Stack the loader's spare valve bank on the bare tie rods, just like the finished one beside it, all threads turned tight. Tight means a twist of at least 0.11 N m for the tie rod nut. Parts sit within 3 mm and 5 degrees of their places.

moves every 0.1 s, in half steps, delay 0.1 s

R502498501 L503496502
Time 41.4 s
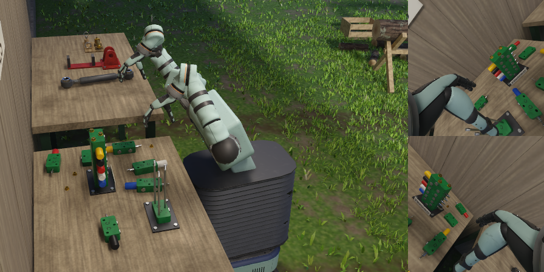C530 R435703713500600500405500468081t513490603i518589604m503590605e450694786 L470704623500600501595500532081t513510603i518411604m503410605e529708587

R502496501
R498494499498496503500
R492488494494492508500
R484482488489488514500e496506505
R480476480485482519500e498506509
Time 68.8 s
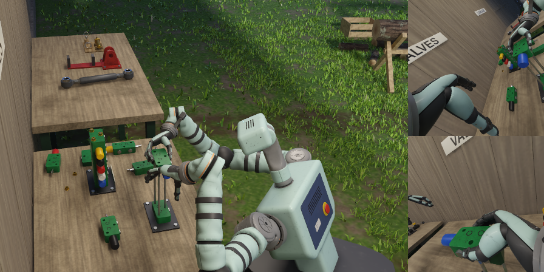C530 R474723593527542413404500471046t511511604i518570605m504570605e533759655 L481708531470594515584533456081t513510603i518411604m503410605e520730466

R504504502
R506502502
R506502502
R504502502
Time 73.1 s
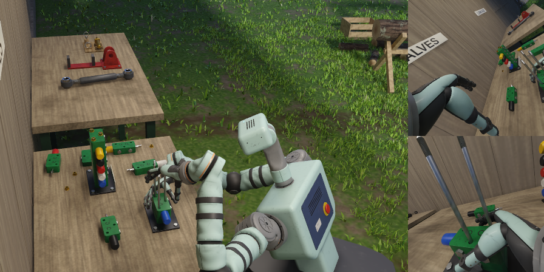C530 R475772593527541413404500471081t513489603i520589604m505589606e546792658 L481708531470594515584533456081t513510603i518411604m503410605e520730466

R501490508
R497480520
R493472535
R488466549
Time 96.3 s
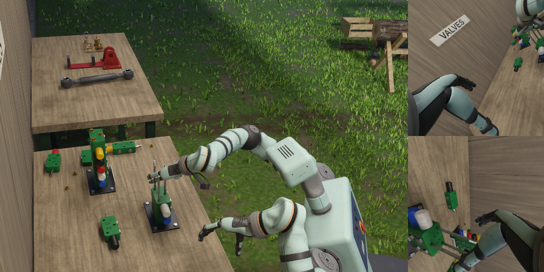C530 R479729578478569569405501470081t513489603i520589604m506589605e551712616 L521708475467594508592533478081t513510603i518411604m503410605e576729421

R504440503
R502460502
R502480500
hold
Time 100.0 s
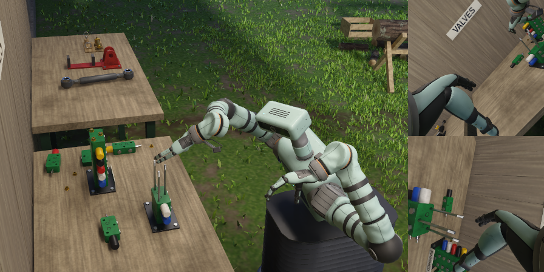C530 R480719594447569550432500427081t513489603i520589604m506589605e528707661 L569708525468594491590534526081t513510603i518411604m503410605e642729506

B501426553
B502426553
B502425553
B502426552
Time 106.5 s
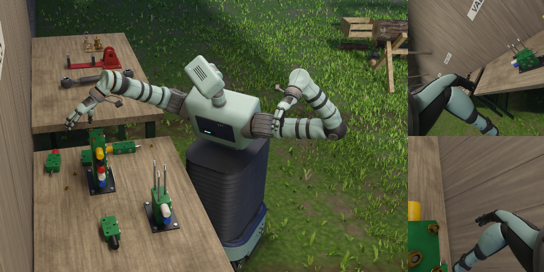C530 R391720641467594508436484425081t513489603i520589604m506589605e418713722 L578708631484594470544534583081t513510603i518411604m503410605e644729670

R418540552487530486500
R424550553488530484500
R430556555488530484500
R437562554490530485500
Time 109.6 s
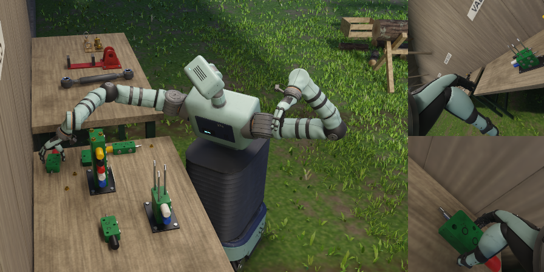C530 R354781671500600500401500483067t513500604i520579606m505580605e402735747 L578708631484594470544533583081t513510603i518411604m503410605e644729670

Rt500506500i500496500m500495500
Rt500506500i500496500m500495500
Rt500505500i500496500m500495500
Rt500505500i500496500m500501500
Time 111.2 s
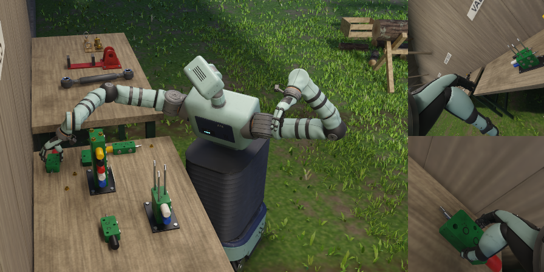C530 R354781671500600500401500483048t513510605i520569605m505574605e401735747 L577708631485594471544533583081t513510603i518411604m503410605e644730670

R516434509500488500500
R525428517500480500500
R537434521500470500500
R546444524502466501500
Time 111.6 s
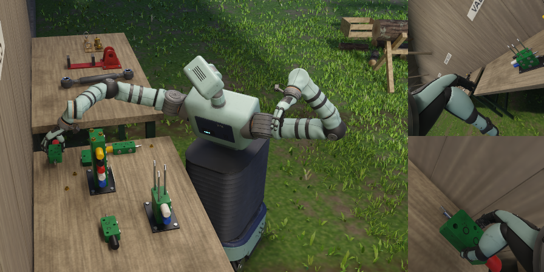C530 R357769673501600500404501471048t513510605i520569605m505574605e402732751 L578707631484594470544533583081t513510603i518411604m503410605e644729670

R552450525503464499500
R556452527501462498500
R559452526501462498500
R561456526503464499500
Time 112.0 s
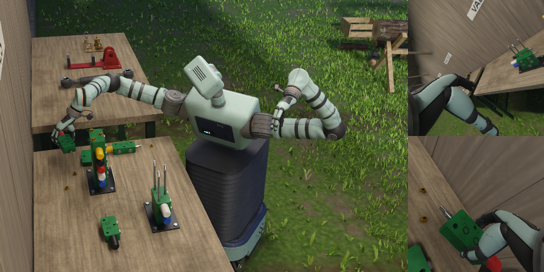C530 R368760679500600501416501446048t513510605i520569605m505574605e403729763 L577708631485594470544533583081t513510603i518411604m503410605e644729670

R564460525503464499500
R569464521501462498500
R571468517501462498500t501533491m500483497
R573472514501462498500
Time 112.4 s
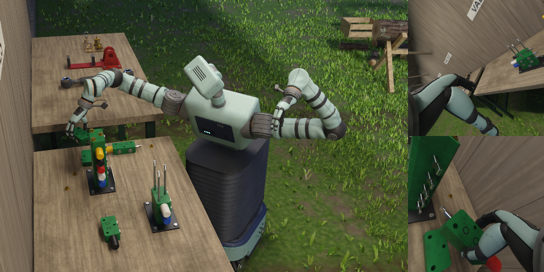C530 R382754683500600503434502425048t513510605i520569605m505574605e405728772 L577708631485594470544533583081t513510603i518411604m503410605e644729670

R575474510501464498500
R579476506499464497500
R580480504499462497500
R578484501501462498500
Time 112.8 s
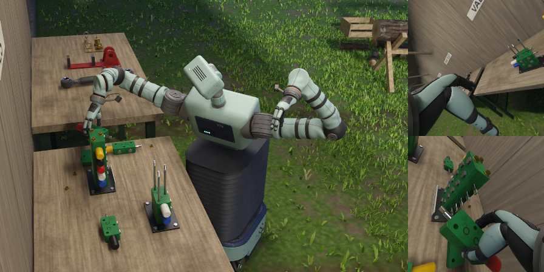C530 R398751685500600503457502410048t512510605i520569605m505574605e406727777 L578708631485594470544533583081t513510603i518411604m503410605e644729670

R575488497500462500500
R573490493498462499500
R569492491498462499500
R570496487501464498500
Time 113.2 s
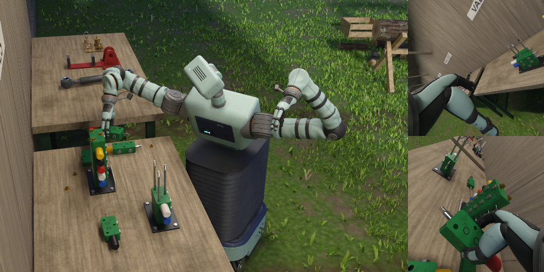C530 R414750684499600502485502401048t512510605i520569605m506574605e406726777 L578708631485594470544533583081t513510603i518411604m503410605e644729670

R570498482499464497500
R567500478499462497500e494494467
R564502476499462497500
R562502476498464499500
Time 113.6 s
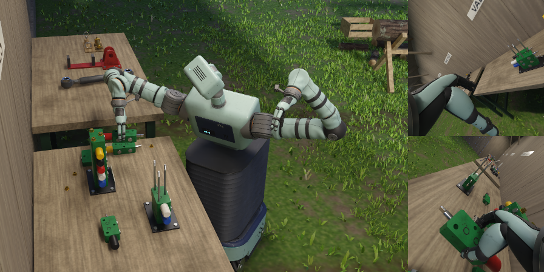C530 R428752680499600502513502401048t512510605i520569605m506574605e405726772 L578708631485594470544533583081t513510603i518411604m503410605e644729670

R559506474499464497500
R556510474499462497500
R554512473498462499500
R553512472498464499500
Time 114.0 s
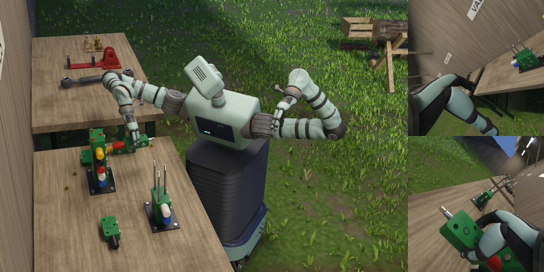C530 R440756673500600502540501409048t512510605i520569605m506574605e404726762 L578708631484594470544533583081t513510603i518411604m503410605e644729670

R553514472498464499500
R552518474498464499500
R551518476498464499500
R548520477500464500500
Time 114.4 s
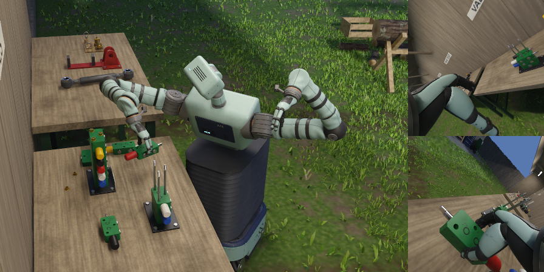C530 R452762667500600501564501423048t512510605i520569605m506574605e403728750 L578708631484594470544533583081t513510603i518411604m503410605e644729670

R544522479500466500500
R535522483498470499500
R528518486498474499500
R524516491498478499500e506516465
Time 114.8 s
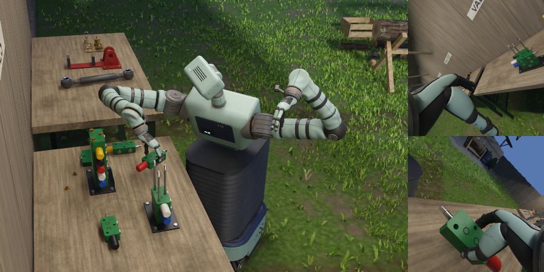C530 R460769662500600501581501441048t512510605i520569605m506574605e404732737 L578708631484594471544533583081t513510603i518411604m503410605e644730670

R519512495498482499500e506512473
R514508496497486501500e505510480
R510502499499490502500e504506484
R506498501
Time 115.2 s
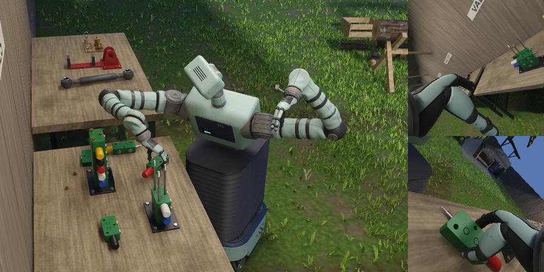C530 R464773660500600500588500453048t512510605i520569605m506574605e405735732 L578708631484594470544533583081t513510603i518411604m503410605e644729670

hold
R501490503
hold
hold
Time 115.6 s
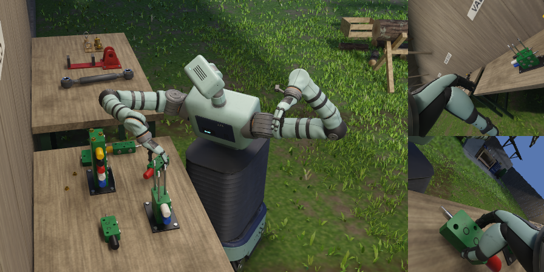C530 R464774660500600500588500453048t512510605i520569605m506574605e405736731 L578708631484594470544533583081t513510603i518411604m503410605e644729670

hold
R500490504
hold
hold
R501488503
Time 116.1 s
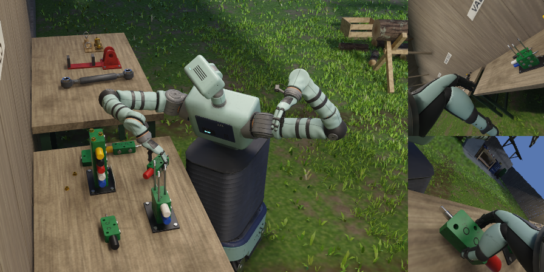C530 R464774660500600500588500453048t512510605i520569605m506574605e405736731 L578708631484594470544533583081t513510603i518411604m503410605e644729670

hold
hold
R502504504498500499500
R502518505
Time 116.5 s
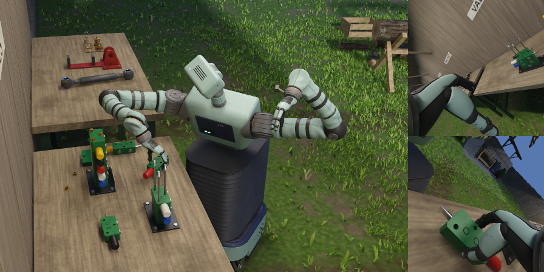C530 R464774660500600500588500453048t512510605i520569605m506574605e405736731 L578708631484594470544533583081t513510603i518411604m503410605e644729670

R500522504497500501500
R501516503
R501508503497500501500
R502504504
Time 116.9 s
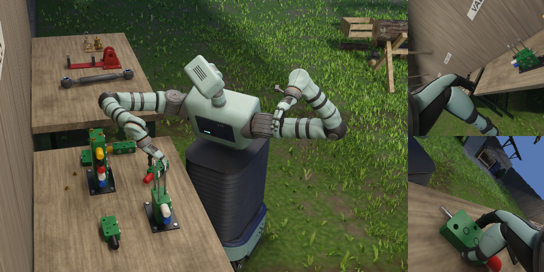C530 R464780660500600499588500453048t512510605i520569605m506574605e405739731 L578708631484594471544533583081t513510603i518411604m503410605e644729670

hold
hold
hold
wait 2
Li501500500m501500500
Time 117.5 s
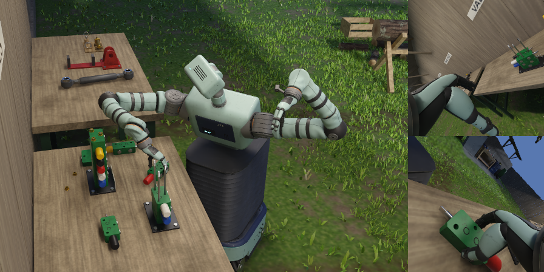C530 R464781660500600498588500453048t512510605i520569605m506574605e404739731 L578708631484594471544533583081t513510603i519411604m504410605e644729670

Li502500500
Lm502500500
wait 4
R499498502t503525494i500486498m499486497 L480504503500504496500
Rt501509500i500495500m500495500 L459512500499510490500
R498496503t500499500i500501500m500501500 L437520497496516486500
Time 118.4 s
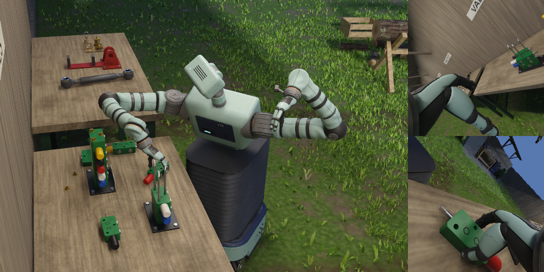C530 R464782660499600498588500453049t512510605i520569605m505574605e404740731 L576708631485594471546533583081t513510603i520411604m506410605e643729670

Ri499502500 L422526495497518485500
Rt500499500i499502500m500502500 L411532498496522482500
R501492503t500498500i500502500m500502500 L404534499496524482500
R501476503t500494499i500505500m500505500 L402536499495526484500
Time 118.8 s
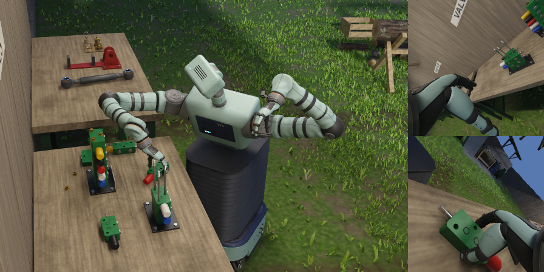C530 R464782660500600498588500453053t512508605i520571605m506576606e404740732 L560715629493595470560528575081t513510603i520411604m506410605e637723662

R501456503t500488499i500510500m500510500 L402538502494526485500
R497438505498504499500t501486499i500514499m500512499 L406542504494528487500
R491424511498510499500t501486499i500512499m500509500 L407542505494528487500
R478420522500520500500 L406542509491528488500
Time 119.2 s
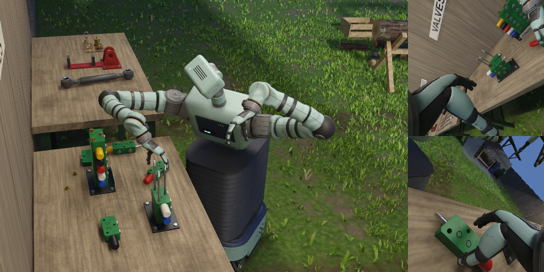C530 R464773660500600498588499452073t512498604i520581606m506585606e405736732 L539724629499595468577521561081t513510603i520411604m506410605e625718651

R468420532500530500500t500496499i500504499 L406544511490528490500e431494456
R462422538498536499500e497462563 L408546512489528491500
R460428542497536501500e499464566 L409546515488530493500
R461434545499534502500 L411548519487530495500
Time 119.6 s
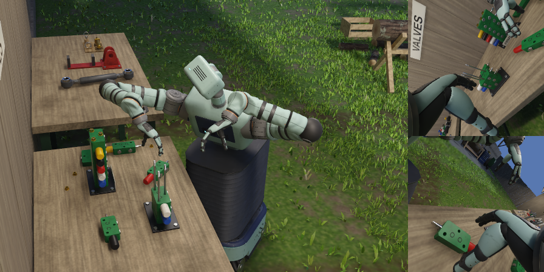C530 R457757666500600497576498435081t513489603i520589604m506590606e404727744 L519735630501592461589517542081t513510603i520411604m506410605e610716642

R461438545499534502500 L414550522486530497500
R459442544497536501500 L414550527485532498500
R460444542495536502500 L416548531484532500500
R462446543495534502500 L423544535479532500500
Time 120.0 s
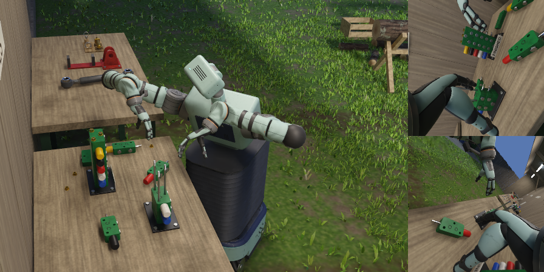C530 R448743675498600495556497417081t513489603i520589604m506590606e405723758 L499746634494588452597516519081t513510603i520411604m506410605e593720634

R464448544495534502500 L430538538478530499500
R464448544495534502500 L436534544477528501500
R465450542495534502500 L443530548477528501500
R466452543492534502500 L452526549476528502500
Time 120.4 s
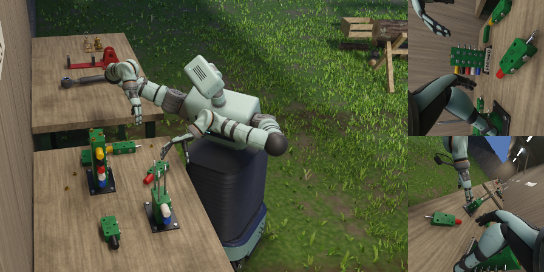C530 R439732685496600492532493405081t512489603i520589604m506590606e406722770 L482756642484579441599516494081t513510603i520411604m506410605e577726630

R469454542492534502500 L458524550474526501500
R469454542492534502500 L466522552472524500500
R469454542490534501500 L471520550472522500500e451516505
R470456545490534501500 L479520545474520501500e457514508
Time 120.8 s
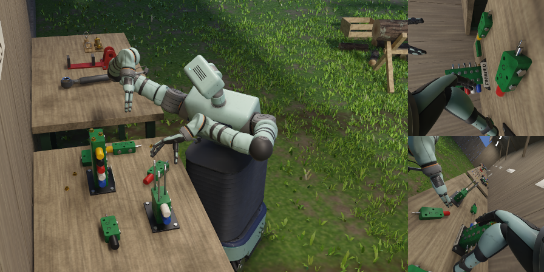C530 R431723694492599487506487401081t512489603i520589604m506590606e408723778 L471762653471567431595512472081t513510603i520411604m506410605e564731630

R470458545489534503500 L484520539477516501500
R473460544487532502500 L489518531480514498500
R474464545488532500500 L493518524481510496500
R478468543488528498500 L497514517486508497500
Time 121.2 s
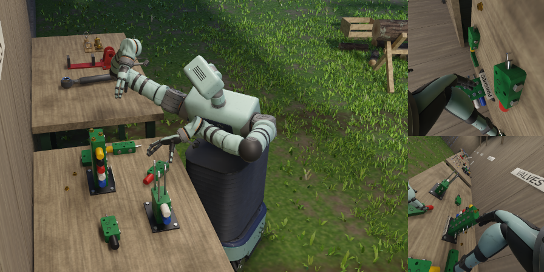C530 R424714703487597481481478404081t512489603i520589604m506590606e410725784 L467766661462554425591505458081t513510603i520411604m506410605e555734632

R482474536486524497500 L499510513492506498500
R485480531488520498500 L501504507496502500500
R490484526490516497500
R494486519492512498500
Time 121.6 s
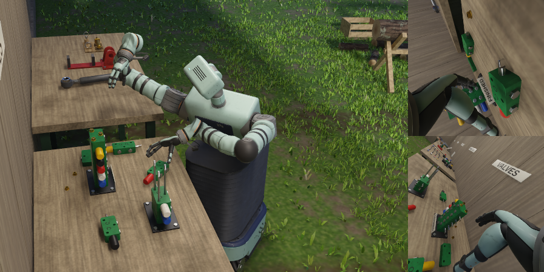C530 R419709711485595474463470412081t512489603i520589604m506590606e411727789 L466769663460548422589500454081t513510603i520411604m506410605e552735633

R495488513494508499500
hold
R502494504500502500500
hold
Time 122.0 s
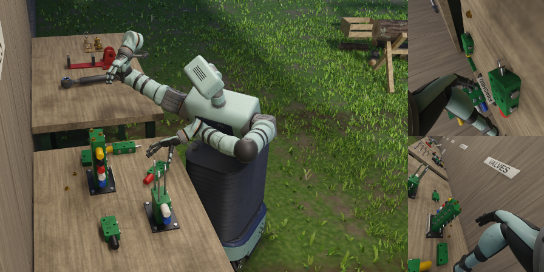C530 R417707714485594470457467416081t512489603i520589604m506590606e412728792 L466769663460548422589500454081t513510603i520411604m506410605e552735633

hold
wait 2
R504496500
R505496498
hold
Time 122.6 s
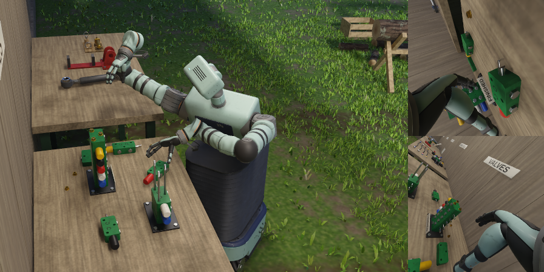C530 R417707714485594470456467416081t512489603i520589604m506590606e412728791 L466769663460548422589500454081t513510603i520411604m506410605e552735633

hold
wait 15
L502516497t500496501i500508501m500505500
L499534493
L499540490t500496501i500507501m500505500
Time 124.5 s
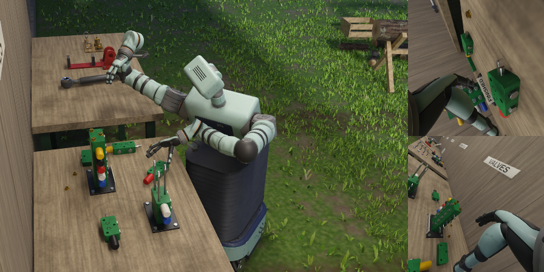C530 R417707714485594470457467416081t512489603i520589604m506590606e412728791 L466771663460548422589500454081t513510604i520413605m506411605e552736632

L500540491t500493500i500505500m500505500
L501534494t500494500i500505500m500505500
L500524496m500505500
L501512498t500495500i500504500m500505500
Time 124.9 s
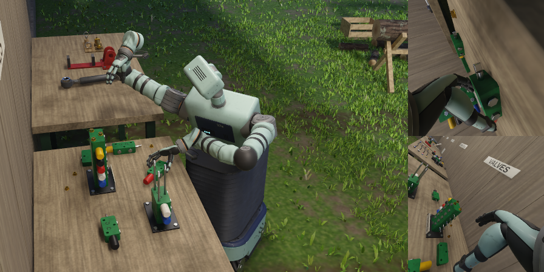C530 R417707714485594471457467416081t512489603i520589604m506590606e412728791 L465780661460548422589500454069t513502605i520422605m505418605e552744631

Lt500494500i500505500m500505500
Lm500505500
Lt500495500i500504500m500505500
L502496501t500495500i500505500m500505500
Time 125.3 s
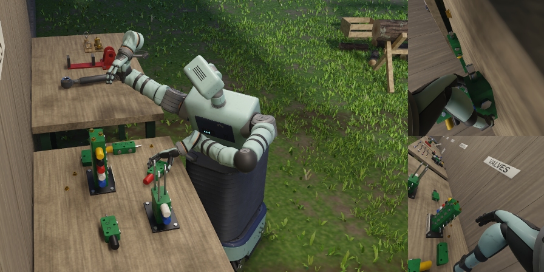C530 R417707714485594471457467416081t512489603i520589604m506590606e412728791 L465782661460548422589500454058t513496604i520427605m505424605e552746631

Lt500495500i500501500m500505500
Lt500495500i500499500m500505500
Lt499500500m500505500
Lt500495500i500503500m500502500
Lt501482498i500510499m500508498
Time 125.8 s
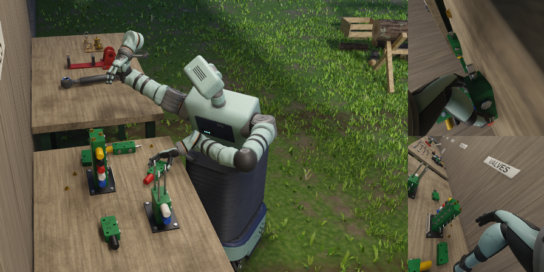C530 R417707714485594471456467416081t512489603i520589604m506590606e412728791 L465782661460548422589500454049t513491604i520429605m505430605e552746631

Lt502470493i499516498m500514496
Lt502467492i499516498m499516496
Lt503466491i499517498m499517496
Li499518497
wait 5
L502480501e502482501
Re497500494 L502464501
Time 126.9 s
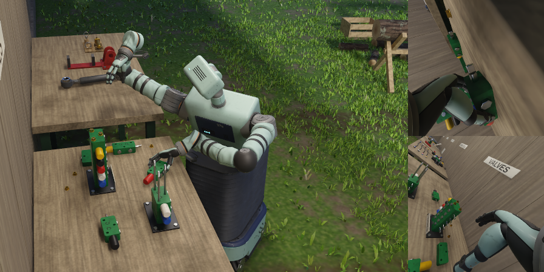C530 R417707714485594471456467416081t512489603i520589604m506590606e412728791 L465782661460549422589500454046t513489605i520431605m505431605e552746631

L500442496499498502500
L499428490500496500500t497466490
L494412478500492500500
R505496503 L490406465499486502500
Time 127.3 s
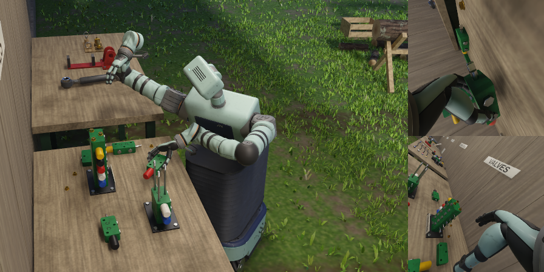C530 R417707714485594471457467416081t512489603i520589604m506590606e412728791 L464770658462549422590499456046t518490605i521431605m505432605e553737632

L488404452497482501500t495466490m500515496
L489404446497482501500e509450512
L493404443499482502500e511452513
L498404443499480502500e509458512
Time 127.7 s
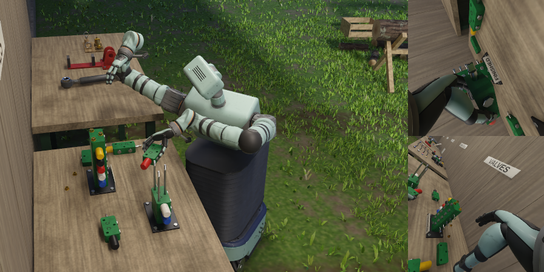C530 R417707714485594471457467416081t512489603i520589604m506590606e412728791 L461751647473549417595499468046t517490605i521431605m506432605e555725634

L500406443498480503500e508462514
L501408441498480503500t495466490e501468514
L508412438496478502500e505472512
L515418433497478501500e502474513
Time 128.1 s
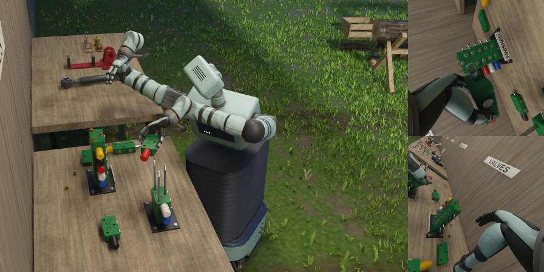C530 R417707714485594471456467416081t512489603i520589604m506590606e412728791 L461732633485548414599501483046t515490605i521431605m506431605e557716637

L521424427497476501500e502484508
L524434422498474503500e499490506
L528448419498472503500e499490506
L532460419499472502500
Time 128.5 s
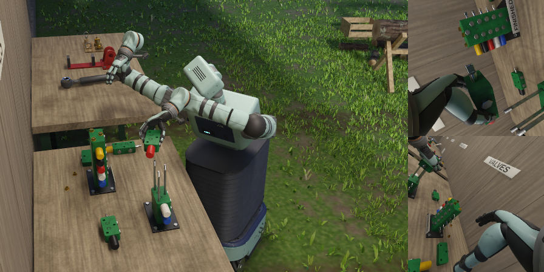C530 R417707714485594471457467416081t512489603i520589604m506590606e412728791 L465718615501548412600501502046t514489605i521431605m507431605e558712639

L531476426500472500500
L528490435500476500500
L520506449500480500500
L516518461498484499500
